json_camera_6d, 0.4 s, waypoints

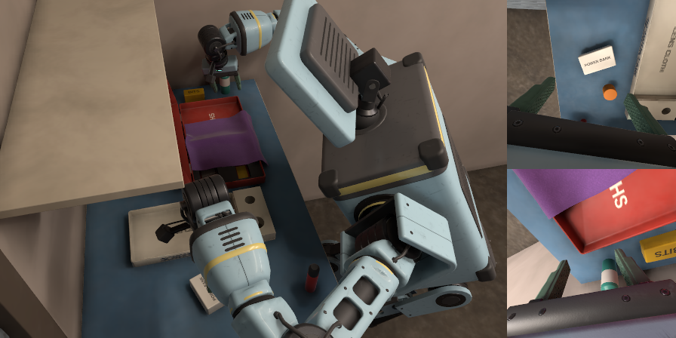R -90 -280 1461, 17 51 85, -99 8 15, 72. L -84 193 896, -1 69 73, -4 -73 69, 110. Base. Camera 951, 1 -69 -72
{"right": {"position": [-0.090, -0.280, 1.461], "rotation": [-0.009, 0.859, -0.512, -0.985, 0.079, 0.150], "gripper": 0.072}, "left": {"position": [-0.084, 0.193, 0.896], "rotation": [-0.999, 0.024, -0.031, -0.039, -0.727, 0.686], "gripper": 0.110}, "base": [0.000, 0.000, 0.000]}

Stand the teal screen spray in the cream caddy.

{"right": {"position": [-0.103, -0.354, 1.466], "rotation": [-0.127, 0.918, -0.376, -0.991, -0.098, 0.095], "gripper": 0.072}, "left": {"position": [-0.084, 0.193, 0.897], "rotation": [-0.999, 0.024, -0.031, -0.039, -0.726, 0.686], "gripper": 0.110}, "base": [0.000, 0.000, 0.000]}
